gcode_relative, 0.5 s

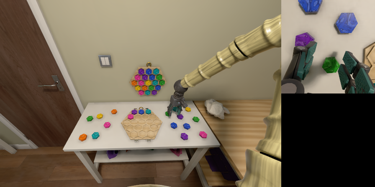R 634 -394 67, 1 1 -100, 7 100 1, 57. Base. Head -13 36. Camera 135 -20 660, 79 -18 -59, -22 -97 0

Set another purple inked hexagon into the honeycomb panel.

G91 G1 X-12.2 Y-57.3 Z-11.9 A-0.1 B0.1 C2.1 S57.3
